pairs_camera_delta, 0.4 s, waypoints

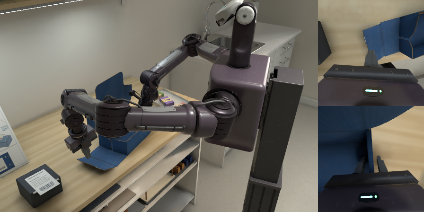R -114 83 1539, -33 66 67, 47 -50 73, 34. L -288 197 1204, 11 76 65, 72 -51 47, 0. Base. Camera 850, 1 -87 -49

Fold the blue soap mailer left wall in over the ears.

R: position x=+0 y=+8 z=+6 rotation rx=+0.7 ry=+0.1 rz=+0.6 | L: position x=-16 y=+56 z=+7 rotation rx=+0.0 ry=-13.8 rz=-13.0 | base forward=+0 left=+0 turn_left=+0.0
